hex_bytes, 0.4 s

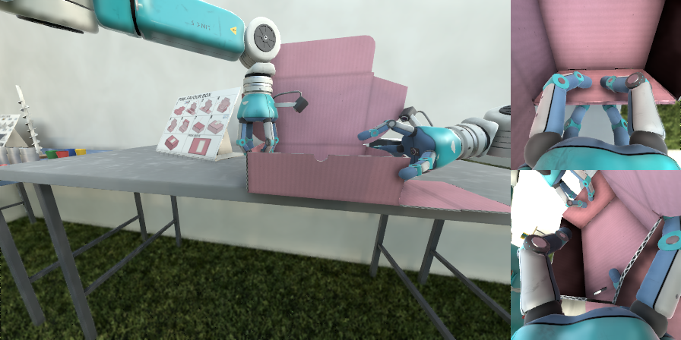R 216 64 320, -95 27 16, 27 96 -2, 72, tips 0 -48 123, 89 0 112, 0 37 123, -91 0 111. L 5 64 377, 0 100 0, 51 0 -86, 13, tips 0 17 120, 16 0 120, 0 -9 120, -9 0 118. Base. Head 10 14. Camera 118, 0 25 97, 100 0 0

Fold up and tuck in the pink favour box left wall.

8008008008008008004BD800800800800800800800800800800800800800800800800800800E4880082C81185F80682A8007A58357B2800823800800800800800
